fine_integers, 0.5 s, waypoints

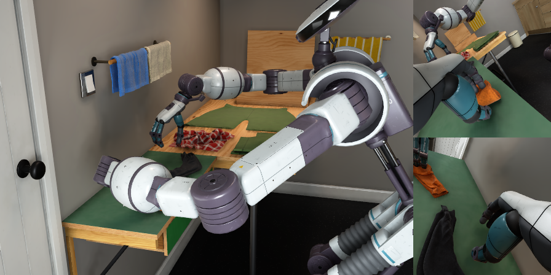R 755 -166 902, 0 -1 -100, 71 70 -1, 61, tips 21 17 153, 30 99 154, 6 98 154. L 674 204 813, -8 -33 -94, 23 91 -34, 44, tips 21 -26 153, 30 -90 154, 6 -90 155. Base. Camera 110 1500 1491, 27 -91 -31, -96 -27 -2
75544,-16561,90161,12088,28979,-114,6078,2138,1725,15321,2970,9871,15418,607,9816,15409,67432,20395,81345,-3722,-30338,5389,4382,2094,-2585,15301,2981,-8996,15444,571,-9019,15455,0,0,0

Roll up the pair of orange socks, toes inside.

75547,-16556,90142,12088,28981,-115,6111,2145,1699,15301,2936,9806,15419,606,9802,15408,67465,20307,81297,-3714,-30359,5348,3494,2094,-3085,15301,2981,-8596,15444,572,-8506,15455,14,5,-1
